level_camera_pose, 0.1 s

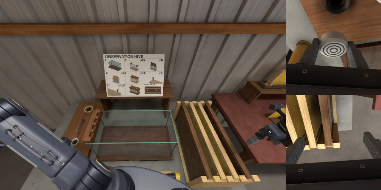R 529 489 193, 0 100 0, 100 0 1, 110. L -467 775 233, 29 95 -10, 32 0 95, 51. Base. Camera 891, 0 70 71, 100 0 0
R632622298500600500600500501110 L383694308529595490532500595051 B500500500

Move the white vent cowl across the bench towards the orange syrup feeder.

L382698295529595488539500592041
